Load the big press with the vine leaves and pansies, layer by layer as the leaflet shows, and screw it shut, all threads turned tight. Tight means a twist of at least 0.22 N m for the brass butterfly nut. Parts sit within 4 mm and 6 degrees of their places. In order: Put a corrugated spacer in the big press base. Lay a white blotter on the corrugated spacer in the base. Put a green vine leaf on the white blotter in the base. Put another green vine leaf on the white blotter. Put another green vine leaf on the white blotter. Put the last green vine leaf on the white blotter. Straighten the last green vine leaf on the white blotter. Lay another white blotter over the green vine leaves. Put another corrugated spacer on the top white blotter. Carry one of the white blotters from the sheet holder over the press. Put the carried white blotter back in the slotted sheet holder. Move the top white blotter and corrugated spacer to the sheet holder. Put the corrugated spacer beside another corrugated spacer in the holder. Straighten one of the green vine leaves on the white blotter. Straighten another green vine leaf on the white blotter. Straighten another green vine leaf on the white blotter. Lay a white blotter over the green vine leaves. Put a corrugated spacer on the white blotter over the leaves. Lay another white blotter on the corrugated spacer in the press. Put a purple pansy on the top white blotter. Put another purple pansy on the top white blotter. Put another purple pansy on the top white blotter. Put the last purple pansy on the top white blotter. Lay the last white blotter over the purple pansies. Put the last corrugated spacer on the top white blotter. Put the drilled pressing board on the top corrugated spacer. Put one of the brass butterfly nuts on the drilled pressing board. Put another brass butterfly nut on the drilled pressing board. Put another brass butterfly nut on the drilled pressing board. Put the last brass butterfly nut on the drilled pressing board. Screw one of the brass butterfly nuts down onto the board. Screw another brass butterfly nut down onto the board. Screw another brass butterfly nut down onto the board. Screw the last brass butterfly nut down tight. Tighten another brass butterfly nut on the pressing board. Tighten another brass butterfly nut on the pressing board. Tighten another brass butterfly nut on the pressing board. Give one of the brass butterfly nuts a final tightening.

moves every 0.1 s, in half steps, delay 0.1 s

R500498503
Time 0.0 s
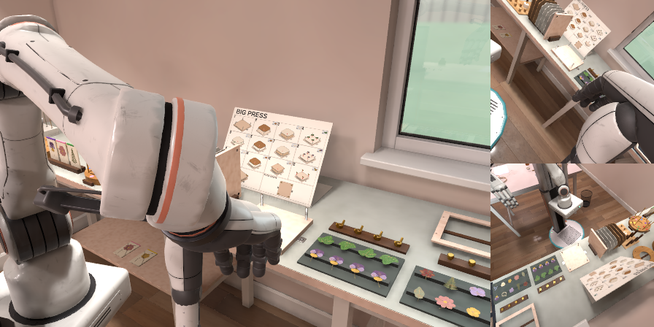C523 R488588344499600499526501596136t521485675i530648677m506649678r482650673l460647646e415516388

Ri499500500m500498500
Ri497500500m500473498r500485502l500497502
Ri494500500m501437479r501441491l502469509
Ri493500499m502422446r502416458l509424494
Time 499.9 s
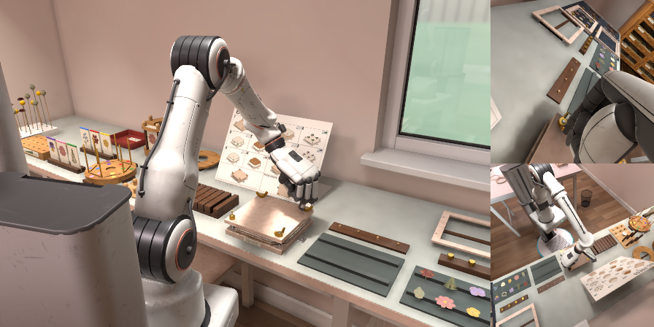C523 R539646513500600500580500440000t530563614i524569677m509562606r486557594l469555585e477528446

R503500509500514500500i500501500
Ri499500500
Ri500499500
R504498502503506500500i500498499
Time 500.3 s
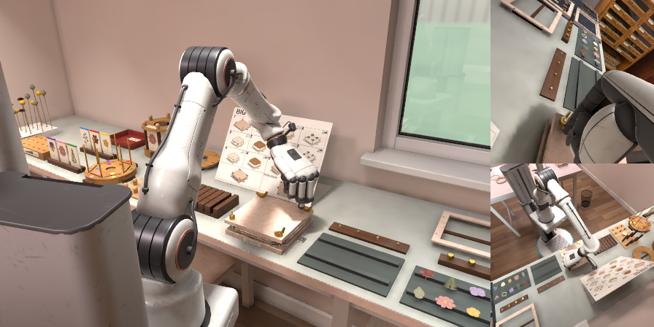C523 R538646515501600499568499426000t530563614i524569677m509562606r486557594l469555585e479533451

R507498507501544499500i500499500
R509500513500580500500i500497499
R509502513499564501500i500501500
Ri500497499
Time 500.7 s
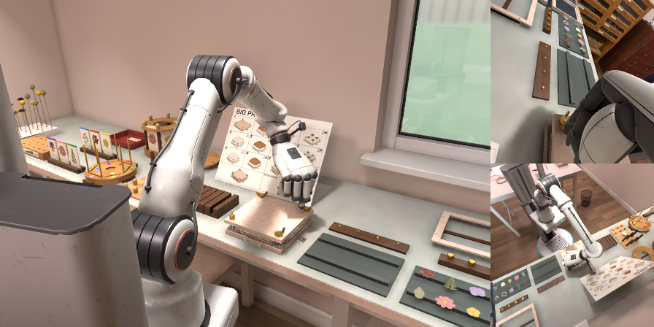C523 R539646516501600500542499409000t530563614i524569677m509562606r486557594l469555585e483540456

R504500499501504501500
Ri499500500
Ri501496499
R506498500500504500500i501496499
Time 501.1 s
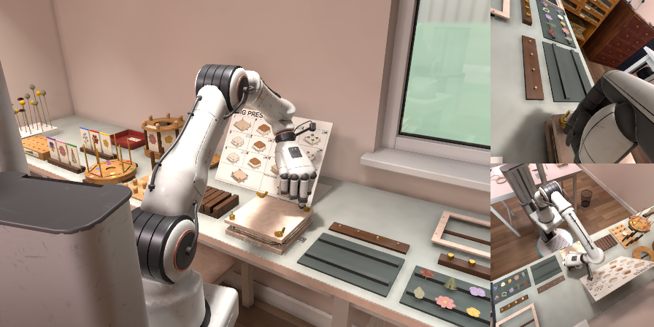C523 R539646517500600500531500405000t530563614i524569677m509562606r486557594l469555585e485543458

R511498503500540500500i501495498
R520500506500578500500
R520500506500568500500
Ri500499500
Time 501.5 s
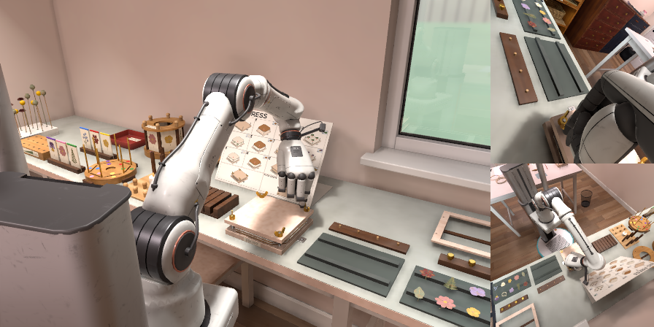C523 R540646517500600499511499401000t530563614i524568677m509562606r486557594l469555585e491551462

hold
R506498497501500499500
hold
hold
